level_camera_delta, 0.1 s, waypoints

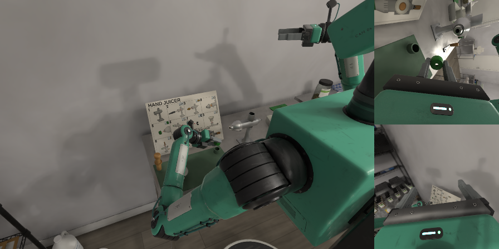R 363 179 812, -93 10 35, 36 5 93, 110. L 142 680 746, 81 51 29, 58 -77 -27, 33. Base. Camera 796, -1 60 80, 100 1 0

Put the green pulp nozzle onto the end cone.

R500500500500500500500 L526480542483487451487 B500500500
